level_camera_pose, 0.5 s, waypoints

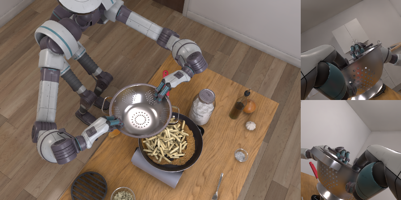R -108 1158 554, 61 69 39, 59 -72 37, 1, tips 23 51 151, 31 74 153, 6 73 154. L 87 1169 710, -48 73 -48, 49 68 55, 5, tips 22 -46 152, 32 -71 153, 6 -73 154. Camera 1479, 3 86 51, 100 -4 0
R473790389561569539559428537001t500500500i500500500m500500500 L522792427452573452549568555005t500500500i500500500m500500500

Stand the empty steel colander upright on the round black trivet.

R471789387563568538558427535000t506530485i499488496m501485493 L526781433452573451548568555049t499523501i498476501m500479500
